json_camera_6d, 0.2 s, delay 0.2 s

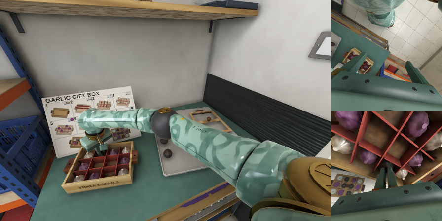R -310 191 601, -17 76 62, -58 43 -69, 7. L -260 111 43, 0 85 53, -76 34 -55, 110. Base. Head -40 32. Camera 534, 0 -85 -53
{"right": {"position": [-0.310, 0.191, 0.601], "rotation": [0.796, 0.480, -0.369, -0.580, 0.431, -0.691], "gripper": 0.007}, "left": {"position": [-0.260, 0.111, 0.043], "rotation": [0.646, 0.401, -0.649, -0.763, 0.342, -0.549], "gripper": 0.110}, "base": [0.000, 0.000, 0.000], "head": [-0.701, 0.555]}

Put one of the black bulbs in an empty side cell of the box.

{"right": {"position": [-0.310, 0.191, 0.601], "rotation": [0.796, 0.480, -0.369, -0.580, 0.431, -0.691], "gripper": 0.022}, "left": {"position": [-0.260, 0.111, 0.043], "rotation": [0.646, 0.401, -0.649, -0.763, 0.342, -0.549], "gripper": 0.110}, "base": [0.000, 0.000, 0.000], "head": [-0.701, 0.555]}
